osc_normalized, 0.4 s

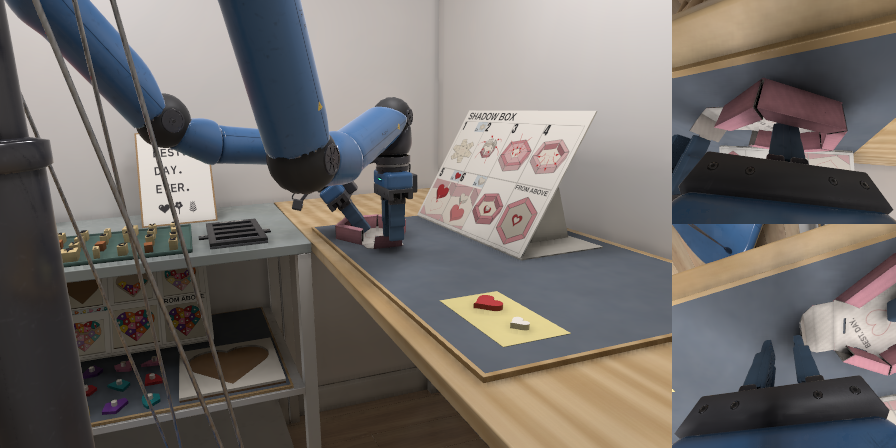R 510 -217 53, 0 0 -100, 75 66 0, 28. L 616 -98 28, 21 -54 -81, 93 36 0, 0. Base. Camera -394 -588 307, 85 47 -23, 48 -88 -4

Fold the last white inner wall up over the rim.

[-0.113, -0.099, -0.125, 0.000, 0.000, 0.000, 0.40, 0.000, 0.000, 0.000, 0.000, 0.000, 0.000, 1.00, 0.000, 0.000, 0.000]
